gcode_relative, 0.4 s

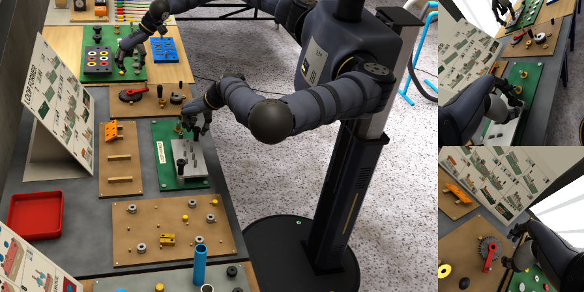R 620 -366 112, 0 0 -100, 99 16 0, 42, tips 15 18 124, 24 75 125, 6 75 125, -10 40 66, -21 39 60. L 449 -18 79, -1 0 -100, -74 67 0, 29, tips 16 -25 124, 24 -69 125, 6 -69 126, -10 -40 66, -22 -39 59. Base. Camera 685 1108 890, -21 -77 -60, -97 21 8

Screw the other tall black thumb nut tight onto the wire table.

T1 G91 G1 X0.0 Y0.0 Z0.0 A0.0 B0.0 C0.0 S41.4
T2 G91 G1 X0.5 Y-0.3 Z0.6 A-0.1 B0.0 C46.2 S29.2
